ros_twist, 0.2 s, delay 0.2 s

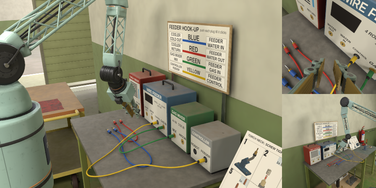R 645 313 129, 44 34 -83, 64 -77 2, 28. Camera 117 -1075 726, 37 88 -31, 92 -40 -5

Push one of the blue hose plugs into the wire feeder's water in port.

twist: {linear: {x: -0.082, y: 0.056, z: -0.006}, angular: {x: 0.00, y: 0.01, z: 0.91}}
gripper: {position: 0.028}
